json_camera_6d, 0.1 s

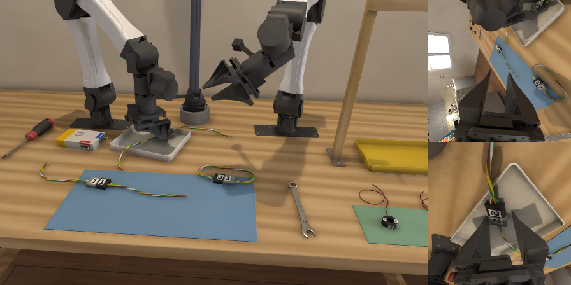R -157 -22 975, -4 88 48, 56 42 -72, 48. L -7 -122 761, -81 56 18, 56 63 53, 34. Camera 502, 1 -86 -52
{"right": {"position": [-0.157, -0.022, 0.975], "rotation": [0.830, -0.238, 0.505, 0.557, 0.416, -0.719], "gripper": 0.048}, "left": {"position": [-0.007, -0.122, 0.761], "rotation": [-0.183, -0.535, 0.825, 0.561, 0.632, 0.535], "gripper": 0.034}}

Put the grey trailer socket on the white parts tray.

{"right": {"position": [-0.156, -0.024, 0.973], "rotation": [0.830, -0.238, 0.505, 0.557, 0.416, -0.719], "gripper": 0.048}, "left": {"position": [-0.007, -0.122, 0.761], "rotation": [-0.183, -0.535, 0.825, 0.561, 0.632, 0.535], "gripper": 0.034}}
